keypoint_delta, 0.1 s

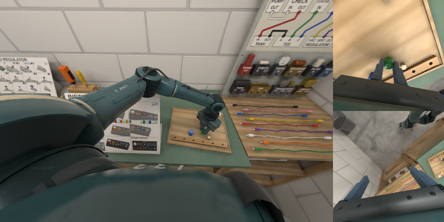R 553 133 -81, 0 100 0, -86 0 52, 110. L 209 542 357, 0 100 0, 58 0 -82, 24. Base. Head 31 47. Camera 578, 0 73 68, 100 0 0

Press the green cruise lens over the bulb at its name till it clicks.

R500500500 L500474501487500519513500481 B500500500 E499500
